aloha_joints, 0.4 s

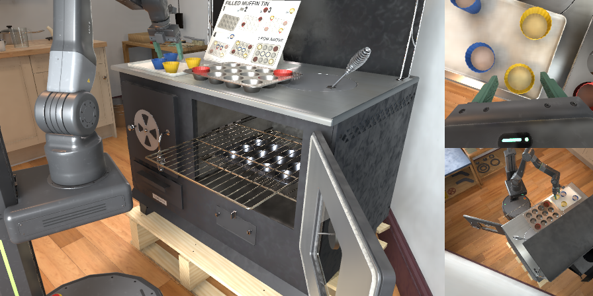R joints -47 26 79 -4 52 9, 501 363 1071, 30 24 -92, 63 -77 0, 82. Torso joints 431. Base. Camera -34 -954 1294, 46 79 -40, 86 -51 0
[-0.822, 0.458, 1.384, -0.064, 0.909, 0.165, 0.74, 0.431, 0.000, 0.000, 0.000]

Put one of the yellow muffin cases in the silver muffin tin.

[-0.821, 0.483, 1.415, -0.067, 0.855, 0.169, 0.74, 0.431, 0.000, 0.000, 0.000]
